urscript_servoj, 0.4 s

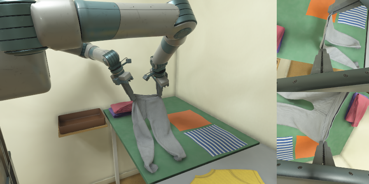R joints 94 9 -124 83 78 -29 -86, 721 79 1034, 34 40 -85, 7 89 44, 3. L joints 69 36 -92 126 44 -85 103, 553 110 1035, 41 -7 -91, 17 -97 15, 3. Torso joints 907. Base. Camera 62 -746 1414, 50 80 -33, 84 -54 -3
servoj([1.6444, 0.1587, -2.1718, 1.4439, 1.3614, -0.5079, -1.4954]) # right
rq_move(250) # right
servoj([1.2127, 0.6261, -1.6040, 2.1945, 0.7606, -1.4801, 1.8040]) # left
rq_move(249) # left
set_torso([0.907])
set_base([0.000, 0.000, 0.0000])

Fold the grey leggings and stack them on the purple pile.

servoj([1.6439, 0.1621, -2.1720, 1.4438, 1.3627, -0.5055, -1.5005]) # right
rq_move(255) # right
servoj([1.2133, 0.6209, -1.6040, 2.1926, 0.7609, -1.4842, 1.8050]) # left
rq_move(255) # left
set_base([0.000, 0.000, 0.0001])
